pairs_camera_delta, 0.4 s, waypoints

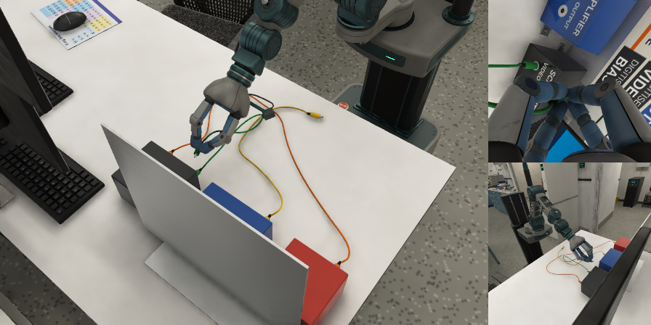R -95 -40 1083, -50 86 10, -56 -24 -79, 8, tips 0 -17 156, 10 0 154, 0 10 154, -17 0 156. Camera 994, -4 -59 -81

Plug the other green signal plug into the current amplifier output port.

position x=-39 y=+70 z=-31 rotation rx=+0.0 ry=+0.8 rz=+2.4 grip=-8 thumb thumb_x=+0 thumb_y=+7 thumb_z=-3 index index_x=-7 index_y=+0 index_z=-4 middle middle_x=+0 middle_y=-7 middle_z=-4 ring ring_x=+12 ring_y=+0 ring_z=-6
